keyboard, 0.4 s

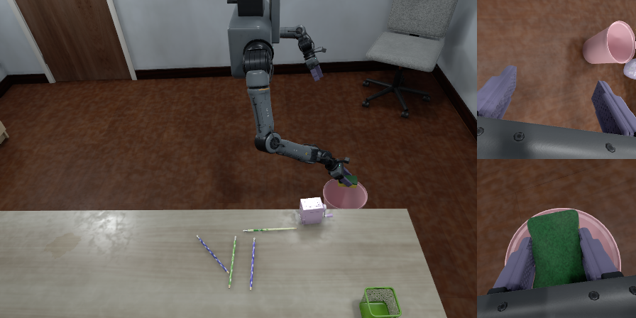R 481 1396 1238, 68 72 -13, -18 0 -98, 54. L 405 1157 1861, 38 79 -48, -38 -33 -86, 94. Base. Camera 1768, -5 70 72, 100 7 0

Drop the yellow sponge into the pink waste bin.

R> a4 f65 w6 q2 j1 x1
